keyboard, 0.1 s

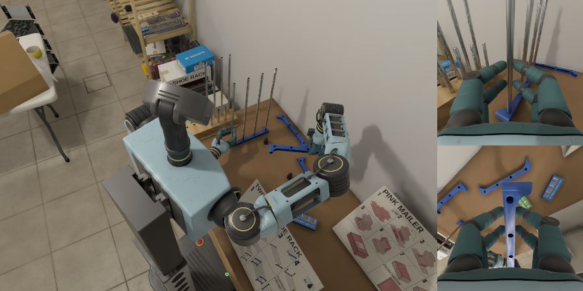R 382 1004 713, -1 100 0, -12 0 -99, 14, tips 19 -15 131, 19 15 131, -19 15 131, -19 -15 131. L 55 1151 927, 55 0 83, 83 0 -55, 9, tips 19 12 131, 19 -13 131, -19 -13 131, -19 12 131. Base. Camera 1273, -1 81 59, 100 1 0

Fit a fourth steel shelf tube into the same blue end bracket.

R> x14 L> z25 thumb 0 5 0 index 0 -6 0 middle 0 -5 0 ring 0 5 0
